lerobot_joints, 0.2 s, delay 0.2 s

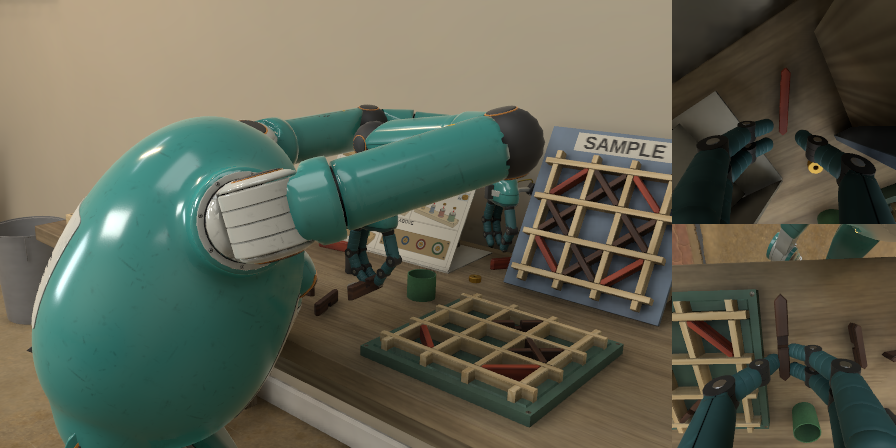R joints 130 30 -80 121 101 -81 -10, 293 58 887, 1 -1 -100, -60 80 -1, 6, tips 0 -12 145, 12 11 146, -12 11 146. L joints 107 63 -78 59 -84 87 -65, 646 336 844, -1 1 -100, 7 -100 -1, 23, tips 0 21 145, 12 -19 147, -12 -19 147. Torso joints 379. Base. Camera 16 -1073 1320, 17 94 -28, 98 -18 0
{"right_j1.pos": 129.5, "right_j2.pos": 30.3, "right_j3.pos": -79.9, "right_j4.pos": 120.7, "right_j5.pos": 100.9, "right_j6.pos": -81.2, "right_j7.pos": -9.7, "right_grip.pos": 5, "right_thumb_x.pos": 0.0, "right_thumb_y.pos": -11.6, "right_thumb_z.pos": 144.6, "right_index_x.pos": 11.5, "right_index_y.pos": 11.2, "right_index_z.pos": 146.3, "right_middle_x.pos": -11.5, "right_middle_y.pos": 11.2, "right_middle_z.pos": 146.2, "left_j1.pos": 107.1, "left_j2.pos": 62.5, "left_j3.pos": -78.1, "left_j4.pos": 59.2, "left_j5.pos": -83.9, "left_j6.pos": 86.6, "left_j7.pos": -65.2, "left_grip.pos": 18, "left_thumb_x.pos": 0.0, "left_thumb_y.pos": 20.8, "left_thumb_z.pos": 145.4, "left_index_x.pos": 11.5, "left_index_y.pos": -19.4, "left_index_z.pos": 146.6, "left_middle_x.pos": -11.5, "left_middle_y.pos": -19.3, "left_middle_z.pos": 146.6, "t1.pos": 379.0, "forward.pos": 0.0, "left.pos": 0.0, "turn_left.pos": 0.0}

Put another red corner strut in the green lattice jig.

{"right_j1.pos": 129.5, "right_j2.pos": 30.3, "right_j3.pos": -79.9, "right_j4.pos": 120.7, "right_j5.pos": 101.0, "right_j6.pos": -81.2, "right_j7.pos": -9.7, "right_grip.pos": 0, "right_thumb_x.pos": 0.0, "right_thumb_y.pos": 12.4, "right_thumb_z.pos": 130.9, "right_index_x.pos": 11.5, "right_index_y.pos": -8.1, "right_index_z.pos": 137.1, "right_middle_x.pos": -11.5, "right_middle_y.pos": -8.1, "right_middle_z.pos": 137.1, "left_j1.pos": 103.8, "left_j2.pos": 61.2, "left_j3.pos": -78.4, "left_j4.pos": 58.2, "left_j5.pos": -84.7, "left_j6.pos": 83.0, "left_j7.pos": -65.7, "left_grip.pos": 9, "left_thumb_x.pos": 0.0, "left_thumb_y.pos": 13.9, "left_thumb_z.pos": 145.0, "left_index_x.pos": 11.5, "left_index_y.pos": -13.0, "left_index_z.pos": 146.5, "left_middle_x.pos": -11.5, "left_middle_y.pos": -12.9, "left_middle_z.pos": 146.5, "t1.pos": 379.0, "forward.pos": 0.0, "left.pos": 0.0, "turn_left.pos": 0.0}
